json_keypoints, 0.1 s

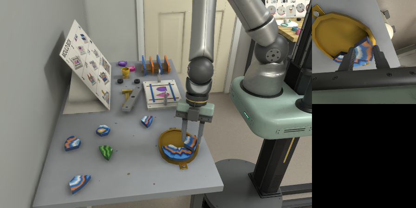R 379 228 41, 11 25 -96, -91 41 0, 39. Camera 572 840 612, -10 -82 -57, -99 13 0
{"arm": {"points": [366.1, 197.9, 156.8, 405.8, 215.9, 41.2, 352.4, 240.0, 41.4]}}

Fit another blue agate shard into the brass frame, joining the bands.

{"arm": {"points": [367.0, 198.5, 151.9, 404.1, 216.7, 36.1, 354.6, 239.1, 36.5]}}
